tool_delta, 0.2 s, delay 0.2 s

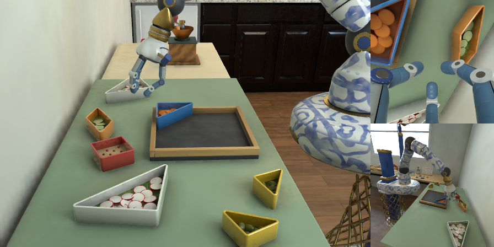R -129 356 975, -36 92 -15, -93 -36 8, 30, tips 0 -23 147, 20 11 146, -20 11 147. Base. Camera 459, 0 43 90, 100 -1 0

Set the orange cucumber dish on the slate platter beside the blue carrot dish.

R527553523497509456501t500500499i501500500m500500500 B500500500
